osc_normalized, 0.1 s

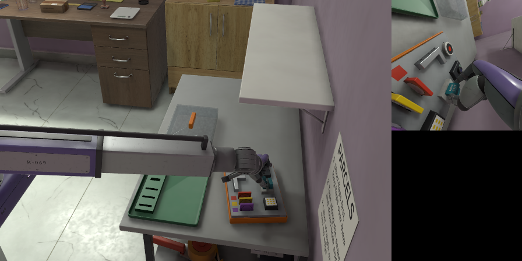R 838 333 72, 49 6 -87, -14 99 -1, 9, tips 13 26 122, 15 68 123, 7 32 70, -8 28 65, -17 31 57. Base. Camera 752 -658 997, -12 80 -59, 99 15 0

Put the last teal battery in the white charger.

[-0.002, -0.001, -0.015, 0.000, 0.000, 0.000, 1.00, 0.000, 0.000, 0.000, 0.000, 0.000, 0.000, 0.000, 0.000, 0.000, 0.000, 0.000, 0.000, 0.000, 0.000, 0.000, 0.000, 0.000, 0.000]
